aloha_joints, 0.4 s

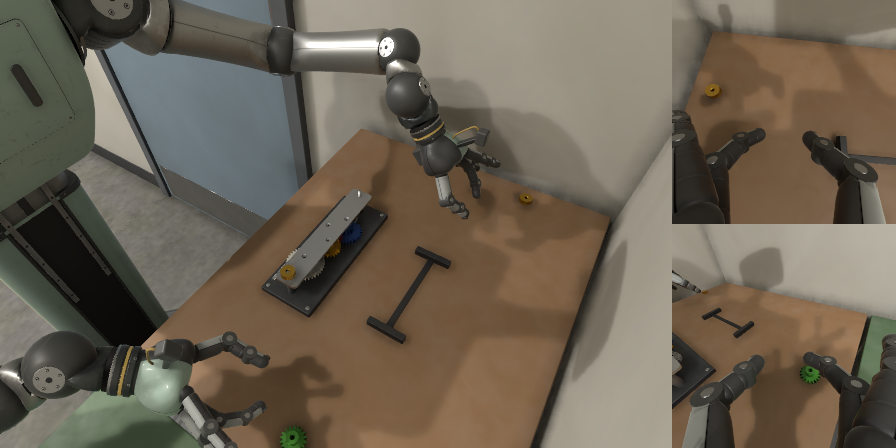R joints 6 32 -33 126 -16 -41 129, 547 -25 958, 75 54 -39, 58 -81 0, 44, tips 0 -32 145, 23 102 129, 0 30 147, -23 102 129. L joints 26 55 -10 91 -65 -35 172, 652 468 930, 62 1 -79, 1 -100 0, 42, tips 0 31 145, 23 -101 131, 0 -29 146, -23 -103 129. Torso joints 748. Base. Camera 783 -139 1527, -39 53 -75, 83 55 -5
[0.452, 0.955, -0.178, 1.583, -1.136, -0.611, 3.009, 0.33, 0.000, 0.031, 0.145, 0.023, -0.101, 0.131, 0.000, -0.029, 0.146, -0.023, -0.103, 0.129, 0.112, 0.553, -0.570, 2.192, -0.284, -0.717, 2.244, 0.35, 0.000, -0.032, 0.145, 0.023, 0.102, 0.129, 0.000, 0.030, 0.147, -0.023, 0.102, 0.129, 0.748, 0.000, 0.000, 0.000]

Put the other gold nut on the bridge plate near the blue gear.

[0.520, 0.637, 0.008, 1.403, -0.924, -1.196, 2.955, 0.34, 0.000, 0.031, 0.144, 0.023, -0.103, 0.130, 0.000, -0.029, 0.146, -0.023, -0.102, 0.130, 0.112, 0.553, -0.570, 2.193, -0.283, -0.718, 2.243, 0.36, 0.000, -0.032, 0.145, 0.023, 0.102, 0.129, 0.000, 0.030, 0.147, -0.023, 0.102, 0.129, 0.747, 0.000, 0.000, 0.000]
